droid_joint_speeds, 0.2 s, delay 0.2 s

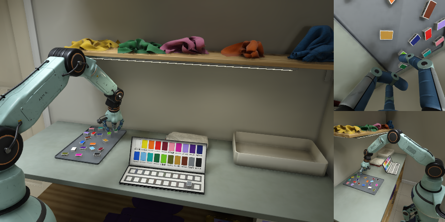R joints 8 49 75 21 38 -55, 654 -47 877, 25 17 -95, 82 49 30, 46, tips 0 28 102, 28 16 147, -28 16 147. Torso joints 289. Base. Camera -494 -592 1476, 91 20 -36, 22 -98 2

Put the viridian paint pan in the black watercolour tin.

[-0.07, 0.33, -0.58, -0.13, 0.17, 0.32, 0.68, 0.000, 0.000, 0.000, 0.000, 0.000, 0.000, 0.000, 0.000, 0.000, 0.000, 0.000, 0.000, 0.00]
